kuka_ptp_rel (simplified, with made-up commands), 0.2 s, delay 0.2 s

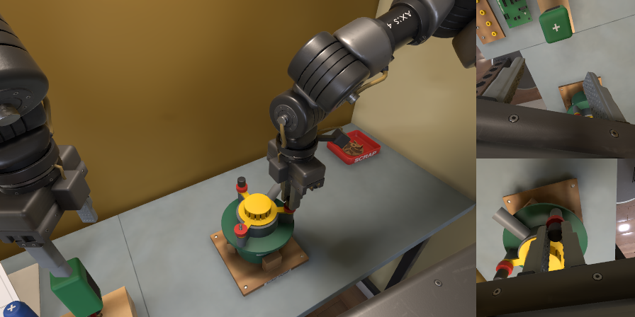R joints 125 3 -103 113 -65 27 108, 409 -14 974, 0 0 -100, -100 -7 0, 16. L joints 157 45 -129 123 -80 44 40, 386 345 1094, 0 0 -100, 90 -43 0, 74. Torso joints 627. Camera 70 231 1432, 71 -29 -65, -41 -91 -4

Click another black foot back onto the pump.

R: PTP_REL {A1 0.01, A2 0.05, A3 0.04, A4 0.13, A5 0.02, A6 -0.17, A7 0.15}
R: GRIP(36.2)
